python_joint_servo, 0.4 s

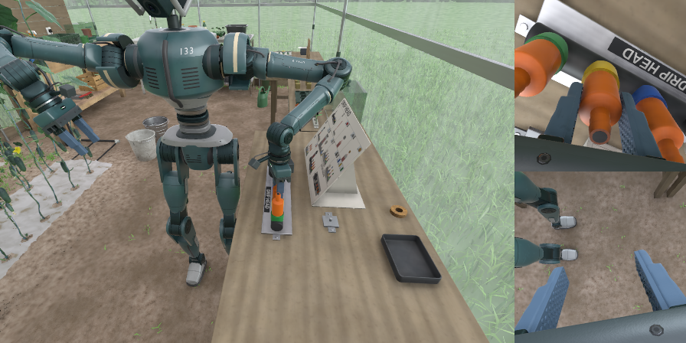R joints 123 59 -121 118 -57 64 -53, 379 -175 303, -6 43 -90, 99 16 1, 66. L joints 47 85 -76 125 -111 69 -31, 301 361 100, 0 1 -100, -96 -27 0, 35. Torso joints 496. Base. Camera 991 353 648, -82 -7 -56, -8 100 -1
right.servo_j([2.142, 1.037, -2.117, 2.061, -0.992, 1.109, -0.916])
right.gripper.move(0.066)
left.servo_j([0.826, 1.483, -1.332, 2.176, -1.930, 1.203, -0.541])
left.gripper.move(0.035)
torso.move(0.496)
base.move(0.000, 0.000, 0.000)

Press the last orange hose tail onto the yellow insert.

right.servo_j([2.146, 1.040, -2.115, 2.062, -0.989, 1.113, -0.916])
left.servo_j([0.826, 1.490, -1.327, 2.184, -1.920, 1.205, -0.542])
left.gripper.move(0.046)
torso.move(0.495)
